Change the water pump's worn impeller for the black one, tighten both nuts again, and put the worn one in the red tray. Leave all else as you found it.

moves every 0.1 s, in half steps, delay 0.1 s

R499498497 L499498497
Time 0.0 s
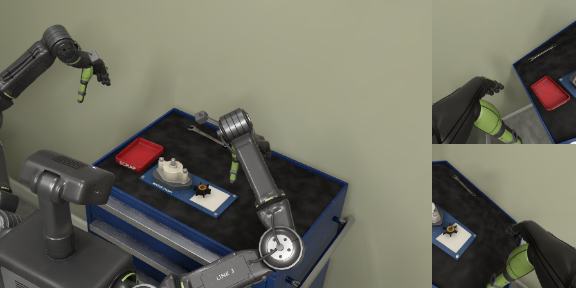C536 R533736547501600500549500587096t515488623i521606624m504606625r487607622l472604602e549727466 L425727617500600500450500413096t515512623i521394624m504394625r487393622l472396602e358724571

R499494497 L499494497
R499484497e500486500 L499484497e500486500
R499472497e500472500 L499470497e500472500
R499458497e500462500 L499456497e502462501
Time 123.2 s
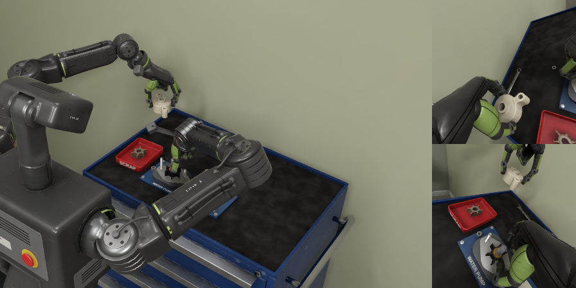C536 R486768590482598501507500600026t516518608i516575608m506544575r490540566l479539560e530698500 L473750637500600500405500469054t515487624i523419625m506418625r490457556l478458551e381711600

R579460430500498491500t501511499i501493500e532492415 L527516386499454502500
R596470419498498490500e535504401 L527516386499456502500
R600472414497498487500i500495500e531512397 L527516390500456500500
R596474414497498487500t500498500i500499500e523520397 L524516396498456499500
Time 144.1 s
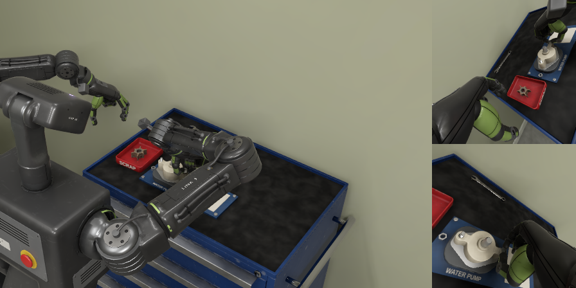C536 R494773585499600501576500565001t518534606i518558608m507543564r490541558l479540552e525702509 L434753619501600500409501459073t515497624i524410625m507409625r490460566l478461560e338709591

R500496496498616499500m500501499r499501499l500501499
R500496496500602500500t501503498i501496498r500501499
R499498497500558500500t500501499i500499499r501500500e463512533
R499498497498502499500t500499500i500502500m500499501l500499501
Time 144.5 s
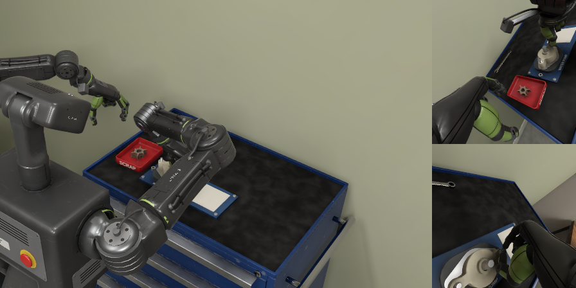C536 R494773584500600501600500493002t518534606i518558608m506544563r490542556l478542551e512705523 L434753619501600500409501459073t515497624i524410625m507409625r490460566l478461560e338709591

R502498496500442500500t500496500i499504500r500499501
R504500497499402502500t500495501
R504500497499386502500t500497500i500503500e563486434
R501500498499384502500t500499500i500502500m500500504r500499502l501499503
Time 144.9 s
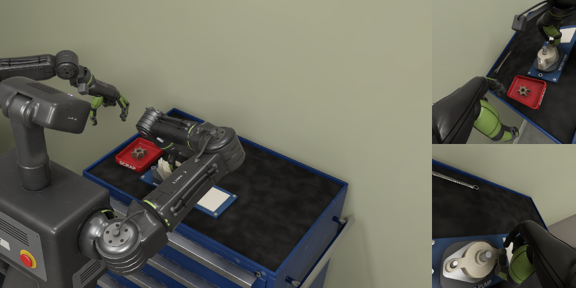C536 R494773585500600500592500540007t517530606i518561608m507543564r490541557l478541552e517703519 L435753619501600500409501459073t515497624i524410625m507409625r490460566l478461560e338709591

R500498500499382502500t500501500m500500506r500499506l500499503e565506421
R500500500501390503500m500500506
R500498500502404501500m500500506l500500502e538508443
R501498498502416501500r500500502
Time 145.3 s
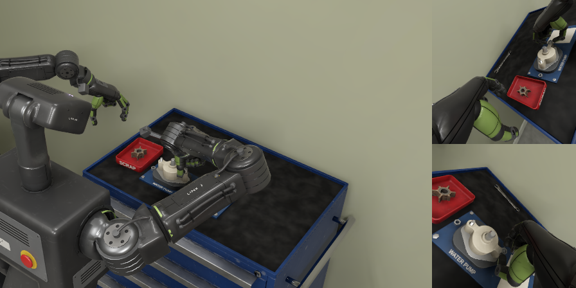C536 R494773585500600500531500595008t517530607i518563608m507543570r491540563l478540555e530704503 L435753619501600500409501459073t515497624i524410625m507409625r490460566l478461560e338710591

R500496500501422503500t500505500i500495500m500500503r500500503l501499504
R498500499501430503500
R500498500501434503500
R501498498500434500500t500500499i500499499
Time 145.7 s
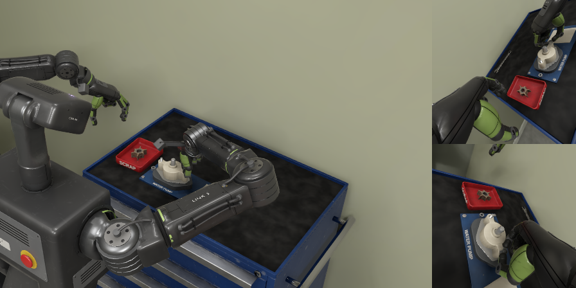C536 R494773585500600500475500597003t517533607i518559608m507543574r491540566l479539559e535707496 L435753619501600500409501459073t515497624i524410625m507409625r490460566l478461560e338710591

R499498497500452500500t501506496i502493496m500501499r499501498l500501499e508548502
Rt502512493i503488492m500500497r500500497l501500498
R499498497500516500500t502513493i503487492l501500497
R500498496501548498500t501513493i501486492m500500497r500500497l501500497
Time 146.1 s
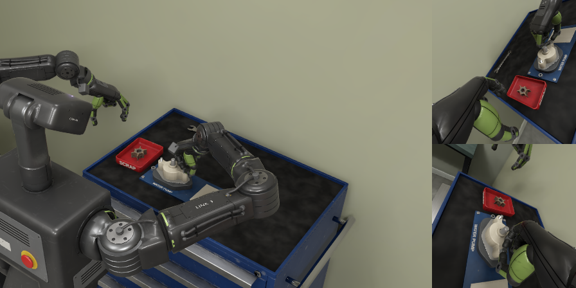C536 R494773585500600500451500587001t518535606i520558607m507543572r490540564l479539558e537715496 L435753619501600500409501459073t515497624i524410625m507409625r490460566l478461560e338710591

R500498496501564498500t501512494i500488493m500500497r500500497e489452503
R500498496500570500500t501511495i500488494m500500497r500500497l500500498
R500498496500574500500t501509495i499490494m500500497r500500497l500500498e480464521
R502498496501578498500t501508496i502491495m500500497l500500498
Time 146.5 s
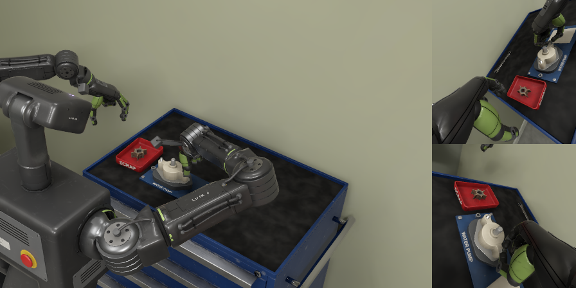C536 R494773585500600500498500600001t517535606i518558608m507543568r491540561l479539555e535707496 L434753619501600500409501459073t515497624i524410625m507409625r490460566l478461560e338709591

R502498496501584498500t501507496i502492495m500500497r500501497l500501498e468478544
R502498496500600500500t501506497i501493496m500500497
R502498496500612500500t501505497l500501499e441486575
R500498496501616498500i500494497m500501498r499501499l500501499
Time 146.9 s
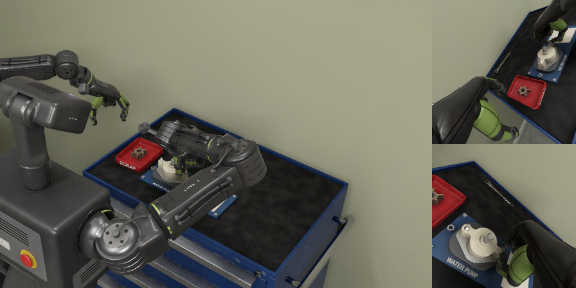C536 R494773585499600500562501579001t518534606i519558608m507543564r491541558l479540552e528702505 L434753619501600500409501459073t515497624i524410625m507409625r490460566l478461560e338709591

R500496496501618498500r499501499e429504578
R500496496501618498500i500495497m500501499l500501499
R500496496501598498500t501503498i501497498
R500496496500552500500t500501500i500499500l500499500
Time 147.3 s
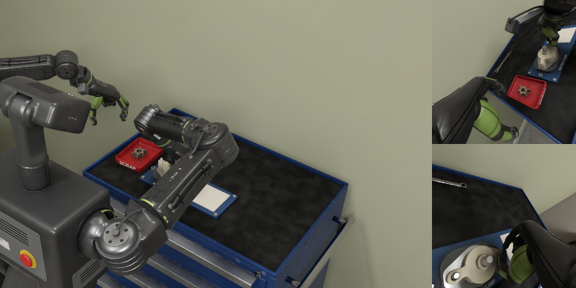C536 R494773584501600501600499504002t518534606i518558608m507544563r490542557l478541551e513703522 L434753619501600500409501459073t515497624i524410625m507409625r490460566l478461560e338709591

Rt500498500i500502500m500499501r500499501l500499501
Rt500496500i500504500
Rt500496500
Ri500504500
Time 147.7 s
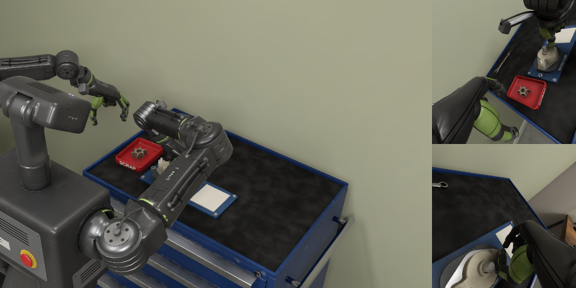C536 R494773584501600500599499490006t518531606i518560608m507544564r490541558l478540552e509705525 L435753619501600500409501459073t515497624i524410625m507409625r490460566l478461560e338709591

R498500499t499500500m500500505r500500503l501499502
R498500499499480502500t500501500i499502500m500500506r500499504l501499505e504490493
R501500498499436502500m500500506
R505498496502400501500m500500506r500500505
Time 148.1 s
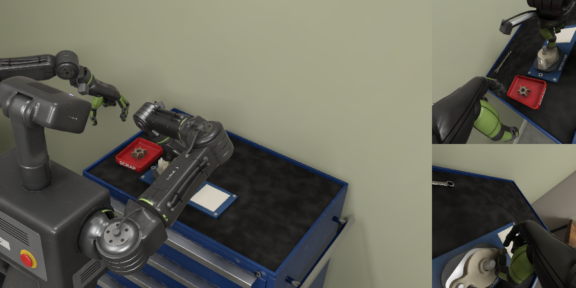C536 R494773585500600500600500502008t517530606i518563608m507543569r490540561l479539555e510704524 L434753619501600500409501459073t515497624i524410625m507409625r490460566l478461560e338709591

R505498496502386501500l500500502e568486429
R504498497499384502500r500501503l500500502
R500500500499382502500r500500502e564508423
R499500502501390503500l500500502
